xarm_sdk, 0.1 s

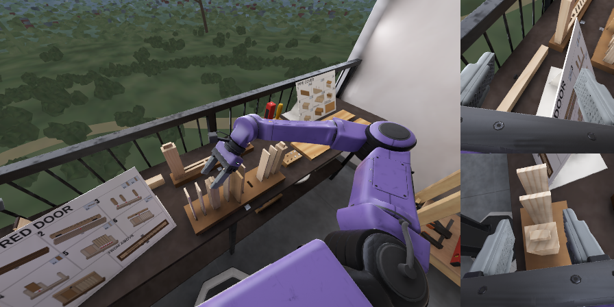R 419 -86 1044, -12 70 -71, 99 16 -1, 58. L 489 396 1179, 52 -69 -49, -84 -53 -15, 94. Base. Camera 123 -31 1482, 62 -27 -73, -40 -92 0
right.set_servo_cartesian([418.7, -86.1, 1044.3, -179.4, -45.1, 98.8])
right.set_gripper_position(527)
left.set_servo_cartesian([489.3, 396.3, 1178.6, -163.5, -59.1, -72.0])
left.set_gripper_position(850)
base.move(0.0, 0.0, 0.0)

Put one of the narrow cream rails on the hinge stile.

right.set_servo_cartesian([419.5, -87.3, 1017.7, -180.2, -44.9, 98.9])
left.set_servo_cartesian([489.6, 396.3, 1178.6, -163.5, -59.1, -72.0])
